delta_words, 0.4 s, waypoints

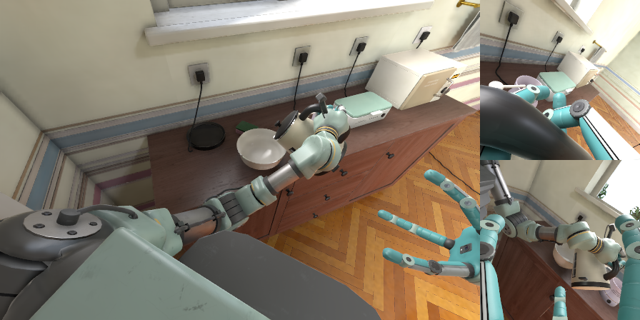R 286 323 149, -79 0 61, 61 -1 79, 142, tips 0 -82 147, 71 41 147, -71 41 147. L 307 353 529, 48 2 87, 41 -89 -21, 26, tips 0 -32 101, 9 -19 148, -8 -5 146. Camera 622, 0 75 66, 100 0 0

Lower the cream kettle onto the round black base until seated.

R right 0i500500500 L left 24 up 16 away 16 tipnear 4 tipright 8 close 7t500500500i499523498m498502501
